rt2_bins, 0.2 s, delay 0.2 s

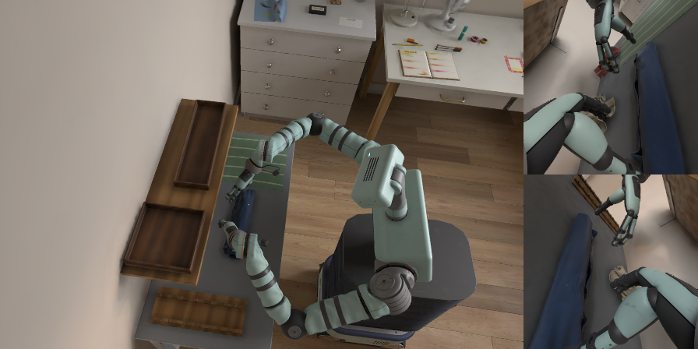R 650 -117 857, 23 -3 -97, 56 82 10, 81, tips 13 -8 104, 17 88 105, 3 88 105. L 658 74 863, 20 -3 -98, -54 83 -13, 81, tips 13 8 103, 18 -88 105, 3 -88 105. Base. Camera 523 629 2111, 3 -55 -83, -99 -12 4

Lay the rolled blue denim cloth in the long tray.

0 126 129 129 131 135 109 0 128 128 128 128 128 128 128 128 128 126 123 129 120 140 145 0 128 128 128 128 128 128 128 128 128 128 128 128
